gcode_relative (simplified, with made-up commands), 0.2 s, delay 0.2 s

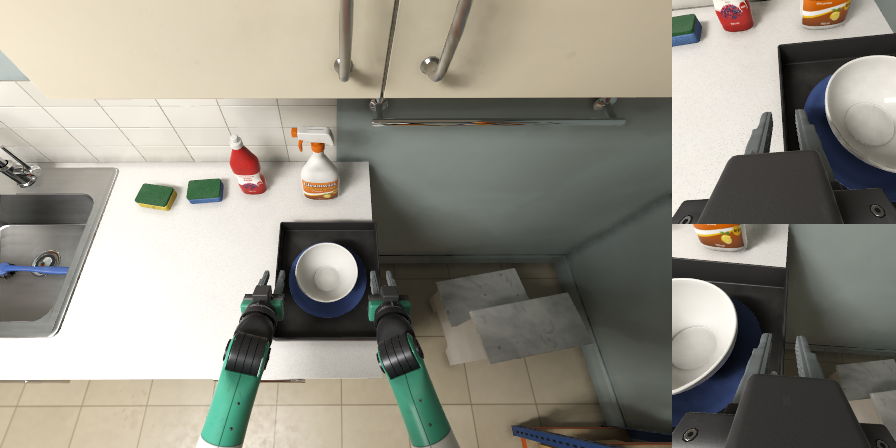R 497 -107 992, 77 0 -64, 0 -100 -1, 26. L 497 147 995, 76 0 -65, 0 -100 1, 25. Base. Head 0 63. Camera 263 0 1724, 45 0 -89, 0 -100 0

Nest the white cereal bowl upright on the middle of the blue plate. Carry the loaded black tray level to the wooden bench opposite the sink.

T1 G91 G1 X2.1 Y0.1 Z-4.9 A-0.5 B1.0 C0.0 S26.0
T2 G91 G1 X1.9 Y1.2 Z-5.1 A0.5 B0.5 C-0.1 S25.1
